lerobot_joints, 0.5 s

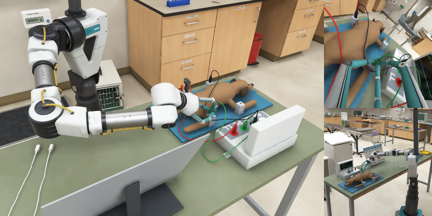R joints 80 40 -79 88 -71 39 -136, 669 73 85, 29 79 -54, 95 -29 10, 5, tips 0 -15 199, 2 4 196, -7 3 198. Torso joints 266. Base. Camera 987 -772 728, -45 67 -59, 82 57 3
{"j1.pos": 79.6, "j2.pos": 40.5, "j3.pos": -79.3, "j4.pos": 88.1, "j5.pos": -70.6, "j6.pos": 38.6, "j7.pos": -135.9, "grip.pos": 3, "thumb_x.pos": 0.0, "thumb_y.pos": -15.3, "thumb_z.pos": 198.8, "index_x.pos": 1.6, "index_y.pos": 4.1, "index_z.pos": 196.4, "middle_x.pos": -6.8, "middle_y.pos": 3.3, "middle_z.pos": 197.7, "t1.pos": 266.3, "forward.pos": 0.0, "left.pos": 0.0, "turn_left.pos": 0.0}

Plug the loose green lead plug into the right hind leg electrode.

{"j1.pos": 78.8, "j2.pos": 40.2, "j3.pos": -79.7, "j4.pos": 87.7, "j5.pos": -71.0, "j6.pos": 38.1, "j7.pos": -136.3, "grip.pos": 30, "thumb_x.pos": 0.0, "thumb_y.pos": 26.7, "thumb_z.pos": 178.8, "index_x.pos": -27.4, "index_y.pos": -28.9, "index_z.pos": 172.4, "middle_x.pos": 22.2, "middle_y.pos": -22.7, "middle_z.pos": 178.7, "t1.pos": 265.9, "forward.pos": 0.0, "left.pos": 0.1, "turn_left.pos": 0.0}
